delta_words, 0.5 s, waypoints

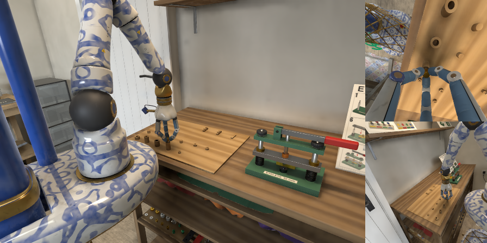R -86 399 815, -1 100 1, 74 0 67, 10, tips 0 -12 146, 11 7 146, -11 7 146. Base. Camera 464, -2 38 93, 100 6 0

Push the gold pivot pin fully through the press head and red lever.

R right 37 up 79 near 28 cw 4 tipright 1 close 10t500517490i480488486m519488487 B500500500
